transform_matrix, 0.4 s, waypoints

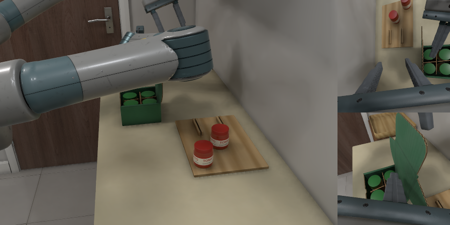R 612 126 996, 45 62 -65, 72 -68 -15, 0. L 734 124 1119, 20 -40 -89, -94 18 -29, 66. Base. Camera 143 -930 1455, 41 78 -47, 88 -47 -2
right matrix: 0.532 0.719 0.446 0.612 0.399 -0.678 0.617 0.126 0.746 -0.150 -0.648 0.996; gripper: 0.000
left matrix: -0.277 -0.939 0.204 0.734 -0.899 0.179 -0.399 0.124 0.338 -0.294 -0.894 1.119; gripper: 0.066
base: 0.000 0.000 0.000

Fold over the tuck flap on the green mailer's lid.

right matrix: 0.180 0.865 0.468 0.620 0.498 -0.490 0.715 0.105 0.848 0.105 -0.519 0.994
left matrix: -0.426 -0.885 0.186 0.720 -0.844 0.315 -0.435 0.108 0.326 -0.342 -0.881 1.124
base: 0.000 0.000 -0.001
